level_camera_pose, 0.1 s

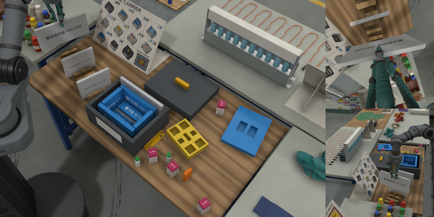R -478 1075 1296, 0 100 1, -47 1 -88, 24. Base. Camera 1345, 1 81 59, 100 -2 0
R380769574500600501453501412024 B500500500

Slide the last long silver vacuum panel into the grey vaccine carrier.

R387764562500600500441500419019
